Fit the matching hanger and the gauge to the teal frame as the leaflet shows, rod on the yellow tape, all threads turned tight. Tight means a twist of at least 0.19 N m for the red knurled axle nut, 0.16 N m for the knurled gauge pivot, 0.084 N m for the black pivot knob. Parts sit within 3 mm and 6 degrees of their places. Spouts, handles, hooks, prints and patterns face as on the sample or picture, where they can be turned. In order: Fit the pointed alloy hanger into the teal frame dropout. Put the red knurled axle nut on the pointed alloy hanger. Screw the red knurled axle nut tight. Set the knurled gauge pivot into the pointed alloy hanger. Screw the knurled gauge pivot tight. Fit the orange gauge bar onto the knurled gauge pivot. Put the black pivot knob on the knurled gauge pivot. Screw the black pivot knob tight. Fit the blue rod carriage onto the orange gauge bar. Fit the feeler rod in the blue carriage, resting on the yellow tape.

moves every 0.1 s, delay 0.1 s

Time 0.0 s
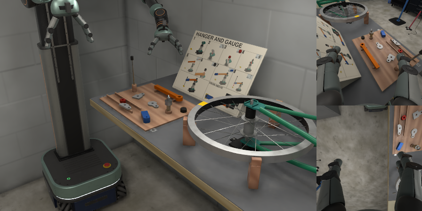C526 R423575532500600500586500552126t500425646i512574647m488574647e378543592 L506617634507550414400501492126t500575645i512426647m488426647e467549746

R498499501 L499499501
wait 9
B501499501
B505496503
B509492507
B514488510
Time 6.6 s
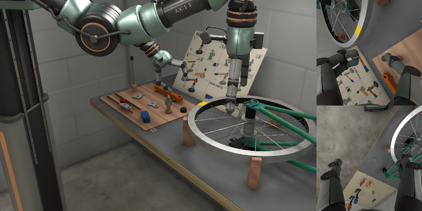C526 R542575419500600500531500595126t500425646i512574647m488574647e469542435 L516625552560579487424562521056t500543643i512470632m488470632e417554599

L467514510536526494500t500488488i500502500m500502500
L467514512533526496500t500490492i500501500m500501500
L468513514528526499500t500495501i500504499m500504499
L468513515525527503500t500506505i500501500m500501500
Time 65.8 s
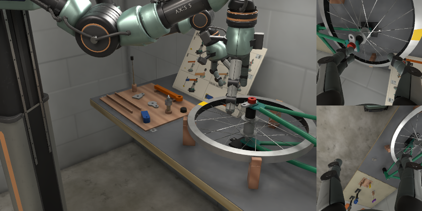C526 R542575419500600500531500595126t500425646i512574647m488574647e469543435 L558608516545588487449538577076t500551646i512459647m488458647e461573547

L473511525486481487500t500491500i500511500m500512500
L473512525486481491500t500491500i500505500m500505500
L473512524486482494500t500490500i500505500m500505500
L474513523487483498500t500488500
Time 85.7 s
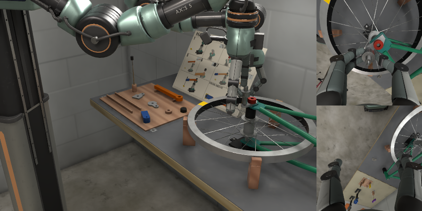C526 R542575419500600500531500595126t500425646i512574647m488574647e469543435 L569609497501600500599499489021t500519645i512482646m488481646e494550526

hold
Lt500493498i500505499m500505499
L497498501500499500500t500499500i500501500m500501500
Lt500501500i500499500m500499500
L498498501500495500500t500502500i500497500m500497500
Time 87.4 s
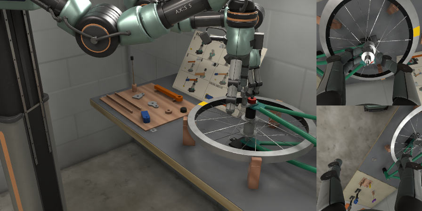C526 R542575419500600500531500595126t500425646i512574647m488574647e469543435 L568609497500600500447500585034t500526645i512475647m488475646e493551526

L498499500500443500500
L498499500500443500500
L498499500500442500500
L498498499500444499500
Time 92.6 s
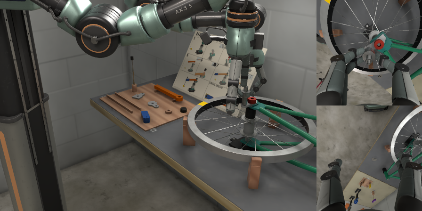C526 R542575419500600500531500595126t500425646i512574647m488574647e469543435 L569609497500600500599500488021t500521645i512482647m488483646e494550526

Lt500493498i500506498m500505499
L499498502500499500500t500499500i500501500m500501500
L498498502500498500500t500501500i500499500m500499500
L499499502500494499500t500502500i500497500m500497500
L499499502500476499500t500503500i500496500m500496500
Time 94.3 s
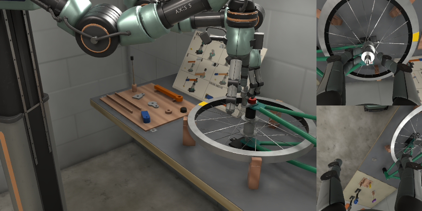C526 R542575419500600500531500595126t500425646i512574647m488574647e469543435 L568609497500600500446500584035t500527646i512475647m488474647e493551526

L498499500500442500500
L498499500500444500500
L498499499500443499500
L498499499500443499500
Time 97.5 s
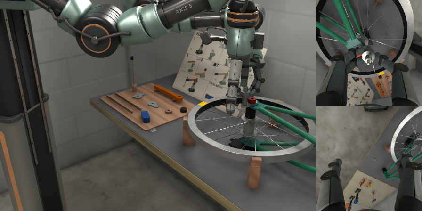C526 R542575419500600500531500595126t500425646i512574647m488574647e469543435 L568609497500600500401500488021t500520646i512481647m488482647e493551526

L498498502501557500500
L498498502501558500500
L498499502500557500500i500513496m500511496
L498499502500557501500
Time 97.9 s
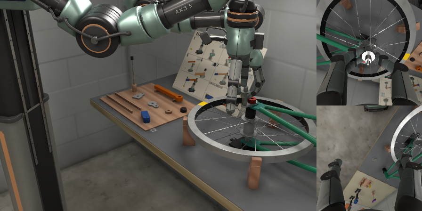C526 R542575419500600500531500595126t500425646i512574647m488574647e469543435 L568609497501600500425500566021t500519645i512481647m488481647e493551526

L498498501501556500500
L498498501501557500500
L498498501500556500500
L498498501500558500500
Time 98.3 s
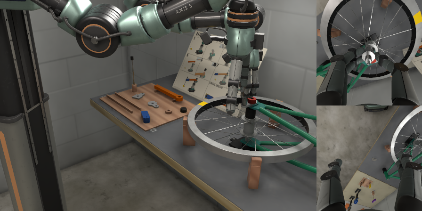C526 R542575419500600500531500595126t500425646i512574647m488574647e469543435 L569609497501600500498500600021t500519646i512481647m488481647e493551526

L498498501501558500500
L498498501501558500500
L498498501501556500500
L498498501500556500500
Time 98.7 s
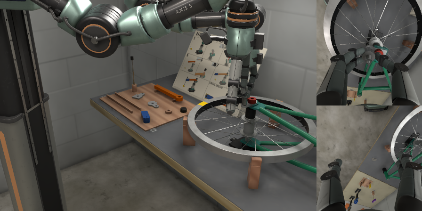C526 R542575419500600500531500595126t500425646i512574647m488574647e468543435 L569609497500600500574500567021t500520646i512482647m488482646e494551526

L498498501500558500500
L498498501500547500500
L498498501500525500500i500510497
L498498501500507500500
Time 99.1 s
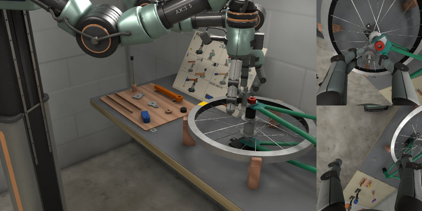C526 R542575419500600500531500595126t500425646i512574647m488574647e468543435 L569609497500600500600500495021t500520646i512482647m488482646e494551526

hold
hold
Lt500492497i500506498m500505498
L498498501500498500500t500499500i500501500m500501500
Lt500501500i500499500m500499500
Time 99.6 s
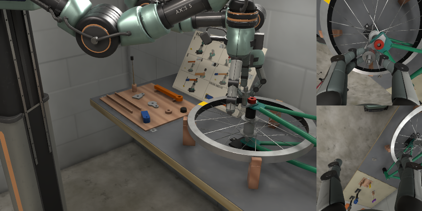C526 R542575419500600500531500595126t500425646i512574647m488574647e469543435 L569609497500600500599500488021t500520646i512482647m488482646e494550526

L499498501500495500500t500502500i500497500m500497500
L499499501500476500500t500503500i500496500m500496500
L499499501500455499500t500505500i500493500m500494500
L499499501500445499500t500504499
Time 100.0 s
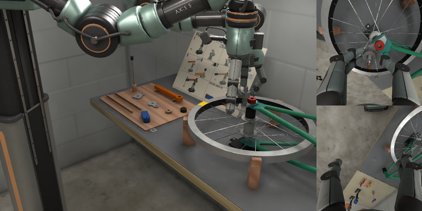C526 R542575419500600500531500595126t500425646i512574647m488574647e469543435 L569609497500600500600500504027t500523646i512480647m488480646e494550526

L498498501500445500500t500502499
L498499502500444500500
L498499501500443500500
L498499501500444500500
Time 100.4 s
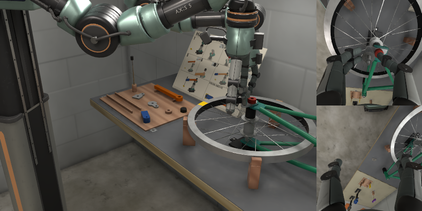C526 R542575419500600500531500595126t500425646i512574647m488574647e469543435 L569609497500600500566500575035t500527645i512474647m488475647e494551526

L498498501500444500500
L497498501500444500500
L497499500500443499500
L497499500500444499500
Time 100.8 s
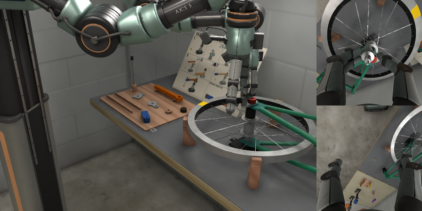C526 R542575419500600500531500595126t500425646i512574647m488574647e469543435 L568609497500600500488500599035t500527645i512474647m488475647e494551526

L498499500499444500500
L498499500499444500500
L498499500500444500500
L498499499500444500500
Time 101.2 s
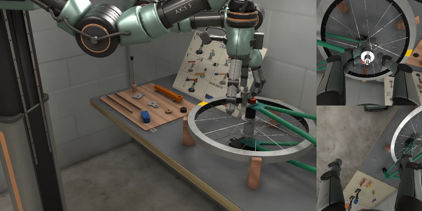C526 R542575419500600500531500595126t500425646i512574647m488574647e469543435 L568609497500600500419500558035t500527645i512474647m488475647e493551527

L499498499500445500500
L499498499500445499500
L498499499500444499500
L498499500500444500500
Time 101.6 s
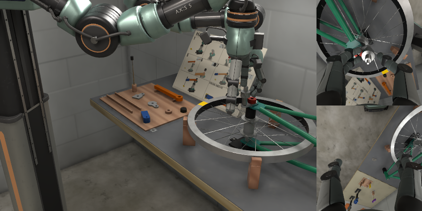C526 R542575419500600500531500595126t500425646i512574647m488574647e469543435 L568609497500600500402500480035t500527645i512474647m488475647e493551526

L499499500500443500500t500496500i500505499m500504500
L500499500500444500500i500506499m500505500
L499499500500448499500t500496500i500506500m500505500
L499498500500468499500t500496500i500505500m500505500
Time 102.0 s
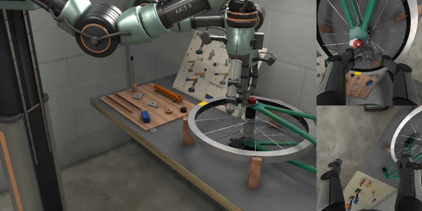C526 R542575419500600500531500595126t500425646i512574647m488574647e469543435 L568609497500600500449500414030t500524645i512477646m488477647e494551526

L498498500499489500500t500496500i500504500m500505500
Lt500496500i500501500m500505500
L498499501500504500500t500499500i500502500m500501500
L498499500500524500500t500488496i500510497m500509497
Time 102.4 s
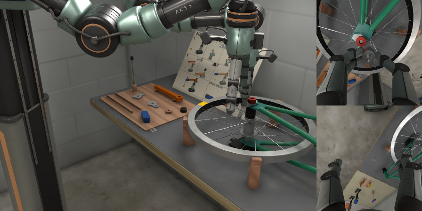C526 R542575419500600500531500595126t500425646i512574647m488574647e469543435 L568609497500600500475500403024t500521646i512480647m488482647e493551526

L498499500500545500500t500478490i500518493m500516493
L498499501500555500500t500478490i500519493m500516493
L498499501500557500500t500476489i500522491m500519492
L498498501500558500500t500473487i500524490m500521491
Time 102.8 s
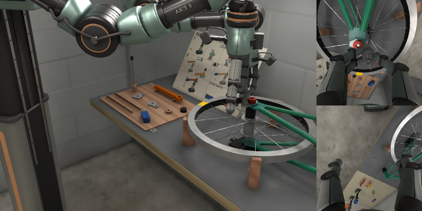C526 R542575419500600500531500595126t500425646i512574647m488574647e469543435 L568609497500600500429500430020t500519645i512481647m488483646e493551526

L498498501500556500500t500471485i500526489m500523490
L498498501500558500500
L498498501500558500500
L498498501500557500500
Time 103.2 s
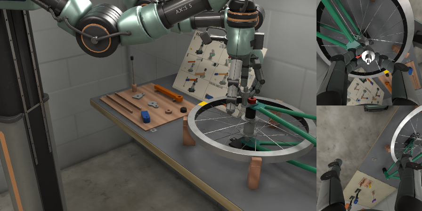C526 R542575419500600500531500595126t500425646i512574647m488574647e469543435 L568609497500600500401500517019t500518645i512481647m488483646e493551526

L497498501500558500500
L497498501500550500500
L497498500501537500500
L497498500501528500500
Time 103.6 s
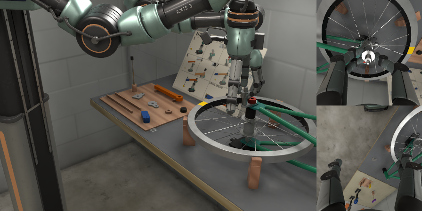C526 R543575419500600500531500595126t500425646i512574647m488574647e469543435 L569609497501600500435501576019t500518645i512481647m488483646e493551527

L497498500500524500500
L497498501500524501500
L496498501500523501500
L496498501501518500500
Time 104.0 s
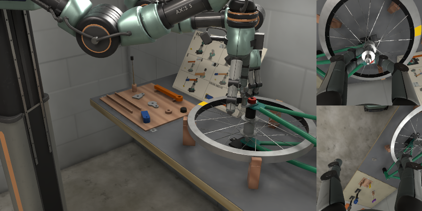C526 R543575419500600500531500595126t500425646i512574647m488574647e468543435 L569609497500600500473500596019t500518645i512481647m488483646e494551527

hold
L496498501500502500500
hold
hold
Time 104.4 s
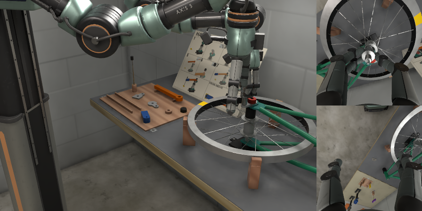C526 R543575419500600500531500595126t500425646i512574647m488574647e468543435 L569609497501600500485500599019t500518645i512481647m488483646e493551527

L496498501501507500500
L496498501501514500500
L496498501500511500500
hold
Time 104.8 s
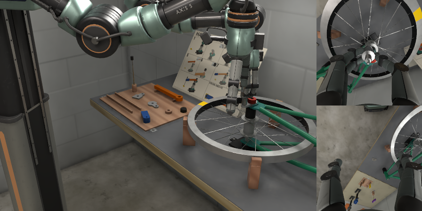C526 R543575419500600500531500595126t500425646i512574647m488574647e468543435 L569609497501600500496500600019t500518645i512481647m488483646e493551526

hold
L496498501501518501500
L496498501501536501500
L497498501501543500500
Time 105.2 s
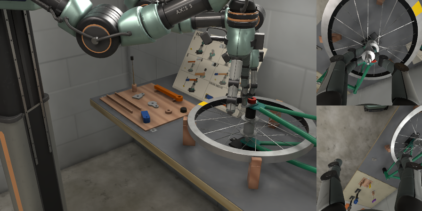C526 R543575419500600500531500595126t500425646i512574647m488574647e468543435 L569609497500600500509500600019t500518645i512481647m488483646e493551527

L496498501500541500500
L496498502500526500500
hold
L496498502501502500500
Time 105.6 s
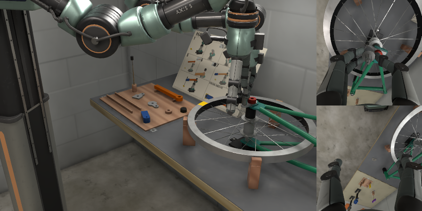C526 R543575419500600500531500595126t500425646i512574647m488574647e468543435 L569609497500600499559500581019t500518645i512481647m488483646e494551527

hold
hold
L496498502500517500500
L497498502500536500500
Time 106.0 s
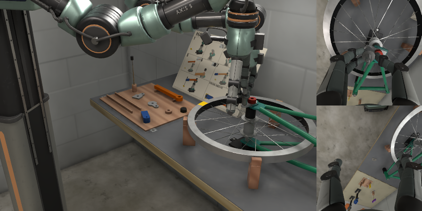C526 R543575419500600500531500595126t500425646i512574647m488574647e468543435 L569609497500600500560500580019t500519645i512481647m488483646e494551526

L497498502501544500500
L497498502501542500500
L497498502501526500500
L497498503501510500500i500527488
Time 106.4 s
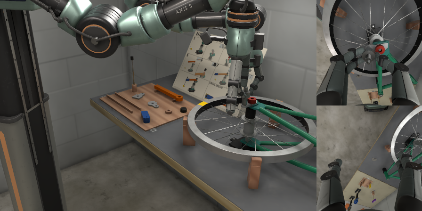C526 R542575419500600500531500595126t500425646i512574647m488574647e468543435 L569609496500600500594500535019t500519645i512481647m488484646e494550526

Li500528487m500519491
hold
L497498505500502500500
L497498504500508500500
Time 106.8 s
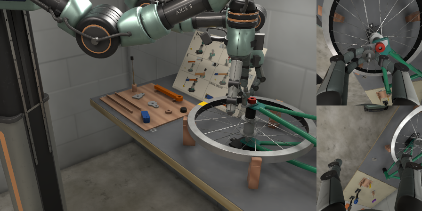C526 R542575418500600500531500595126t500425646i512574647m488574647e468543435 L569609496500600500596500528018t500519645i512480647m488486646e494550526

L497498504501514500500
L497498505501511500500
hold
hold
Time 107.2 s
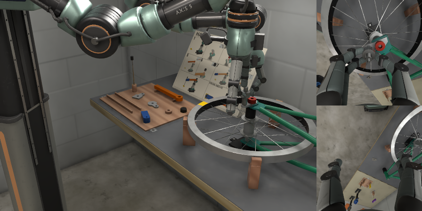C526 R542575418500600500531500595126t500425646i512574647m488574647e468543435 L569609496500600500599500515018t500519645i512480647m488487645e494550526

Lt500478490i500522491m500513495
Lt500492497i500508498m500504498
Lt500501500i500499500m500499500
Lt500502500i500498500m500498500
Lt500503500i500497500m500496500
Lt500503500i500496500m500496500
Lt500508500i500494500m500488500
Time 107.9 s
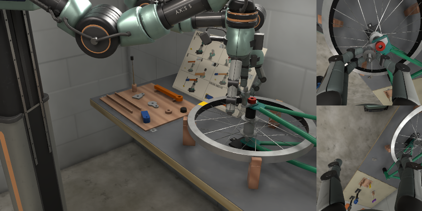C526 R542575419500600500531500595126t500425646i512574647m488574647e468543435 L569609496500600500599500514025t500523645i512478647m488484646e494550526

Lt500508500m500487500
Lt500505500m500488500
Lt500501500m500496500
Lt500499500
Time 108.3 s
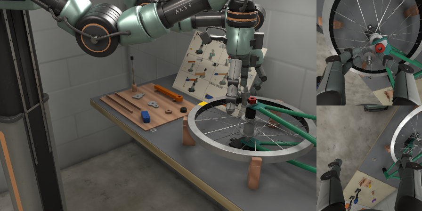C526 R542575419500600500531500595126t500425646i512574647m488574647e469543435 L569609497500600500599500514041t500530645i512473647m488472646e494550526

Lm500502500
Lt500499500
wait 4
L499499500
hold
hold
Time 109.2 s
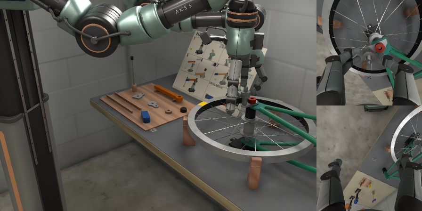C526 R542575419500600500531500595126t500425646i512574647m488574647e469543435 L569609497500600500599500514040t500529645i512472647m488472646e494550526

L498493500t500496500i500503499m500504500
L498487500t500494499i500505499
L499478500t500497500i500503500m500502500
L498473501t500494499i500505499m500504499
L497475503499498499500t500501500i500500501m500501500
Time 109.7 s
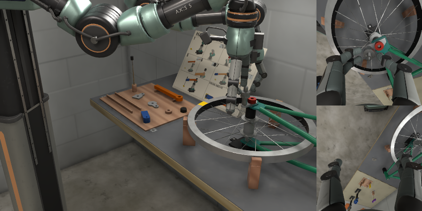C526 R542575419500600500531500595126t500425646i512574647m488574647e469543435 L569605497500600500599500514033t500525645i512476646m488475646e494550526

L495484507498496497500i500499500
L490493515497490492500
L485501523494483487500t500501501i500499500
L481507532491477484500
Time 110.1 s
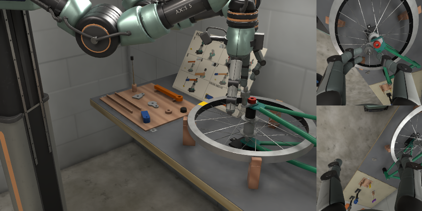C526 R542575419500600500531500595126t500425646i512574647m488574647e469543435 L567597500507600498597494522033t500525645i512476647m488476646e489555528

L479510537489473483500
L477514542485468482500
L475519547481462481500
L475522548478460483500
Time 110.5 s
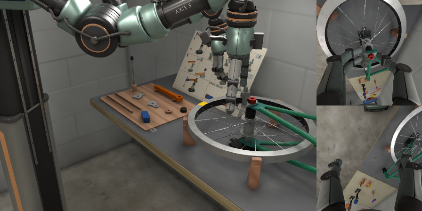C526 R542575419500600500531500595126t500425646i512574647m488574647e469543435 L559602515534594491577478560033t500526646i512475647m488476646e466571544

L476524547476461486500
L478525545474462491500
L480526542473463495500
L482526541472462500500
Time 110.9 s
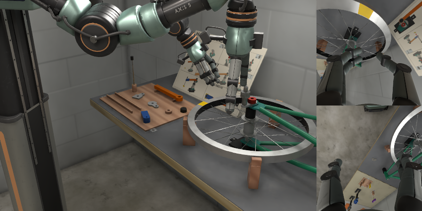C526 R542575419500600500531500595126t500425646i512574647m488574647e469543435 L548612535559580490526493596033t500526646i512475647m488476646e440573570

L483526541472463504500
L483525542471463508500
L482525542469462511500
L481523543468462514500
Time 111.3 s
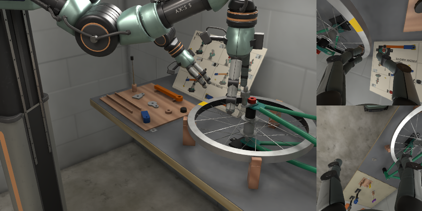C526 R542575419500600500531500595126t500425646i512574647m488574647e469542435 L539625554562578491465538585033t500526646i512475647m488476646e432562595

L479522546467462517500
L478521546468463518500
L479517542471467517500
L480514537474471516500
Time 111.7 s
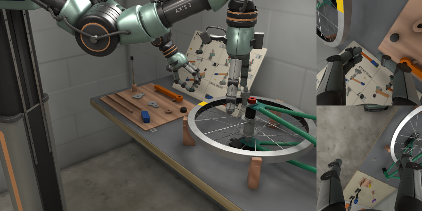C526 R542575419500600500531500595126t500425646i512574647m488574647e469542435 L531634571552584483425554537033t500526646i512475647m488476646e435550609

L483511531479477513500
L485509526482480512500
L486508524483483511500
L486507523484484510500
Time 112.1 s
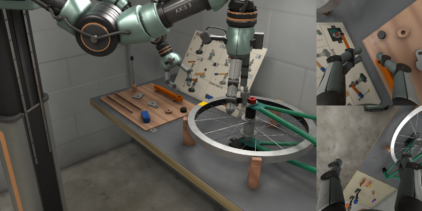C526 R542575419500600500531500595126t500425646i512574647m488574647e469543435 L523640585543586472410542489033t500526646i512475647m488476646e438539618

L486507523485484510500
L486508524484484511500
L485509525483484511500
L484509526482484511500
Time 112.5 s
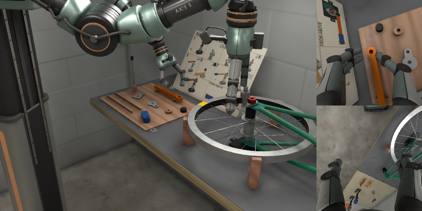C526 R542575419500600500531500595126t500425646i512574647m488574647e469543435 L517643595539584461411523460033t500526646i512475647m488476646e439537619

L487508521486487509500
L492506512491492506500
L495504505495496503500
hold
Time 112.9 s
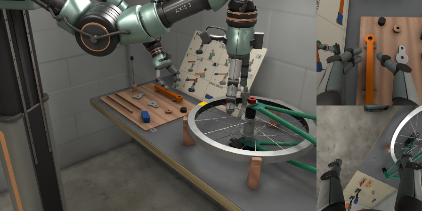C526 R542575419500600500531500595126t500425646i512574647m488574647e469542435 L512647604537579451419502441033t500526646i512475647m488476646e439541616

hold
hold
L499502499501500500500
L499507498t500498500i500503500m500502500
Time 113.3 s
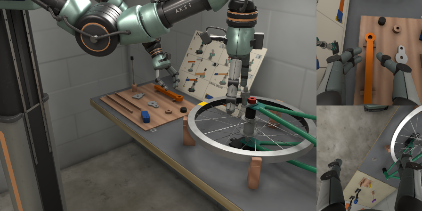C526 R542575419500600500531500595126t500425646i512574647m488574647e469542434 L511648604537578450420500440033t500526646i512475647m488476646e440542616

L499513498t500495499
L498517499t500498500
L499514499501500500500t500495498i500503499m500503499
L499509499t500501500i500501500m500501500
